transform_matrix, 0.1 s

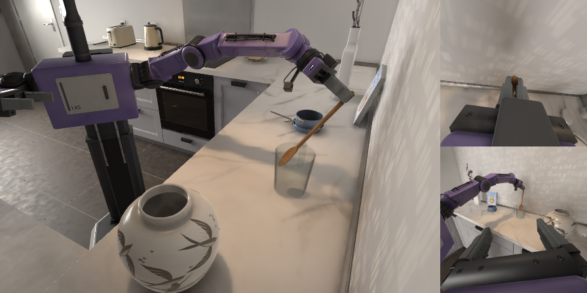R 397 -83 1220, 21 97 -7, 96 -20 21, 94. L 689 710 1240, 81 36 -47, 54 -78 32, 11. Camera 1238 206 1509, -81 24 -53, 29 96 -2
right matrix: -0.188 0.958 0.214 0.397 0.112 -0.196 0.974 -0.083 0.976 0.207 -0.070 1.220; gripper: 0.094
left matrix: 0.252 0.536 0.806 0.689 0.510 -0.781 0.360 0.710 0.823 0.320 -0.470 1.240; gripper: 0.011

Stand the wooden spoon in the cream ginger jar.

right matrix: -0.189 0.958 0.214 0.396 0.111 -0.196 0.974 -0.083 0.976 0.208 -0.070 1.249
left matrix: 0.253 0.536 0.805 0.689 0.510 -0.781 0.360 0.710 0.822 0.320 -0.471 1.270; gripper: 0.000
